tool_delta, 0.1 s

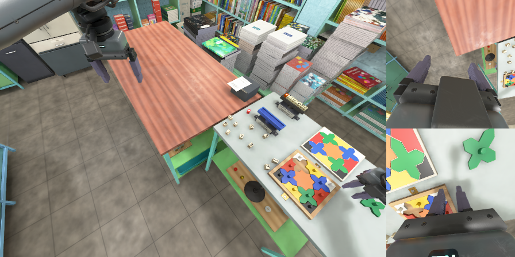R 592 566 82, 0 100 0, 41 0 -91, 28. L -221 290 372, 0 100 0, 100 0 2, 94. Base. Camera 1419, 0 85 53, 100 0 0

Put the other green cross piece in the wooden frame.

R534538500500500501500 L500500500 B500500500
